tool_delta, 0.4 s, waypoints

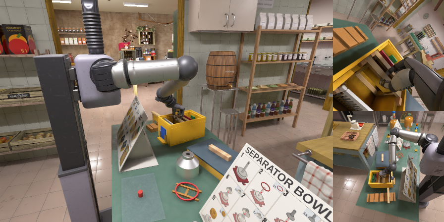R 67 397 954, 5 100 2, 88 -5 48, 6, tips 13 27 104, 13 53 105, 6 38 53, -9 36 47. Base. Camera 517, 0 34 94, 100 1 0

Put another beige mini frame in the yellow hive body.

R499502496500500500504t500497500i500502500m500499500r500500500 B500500500
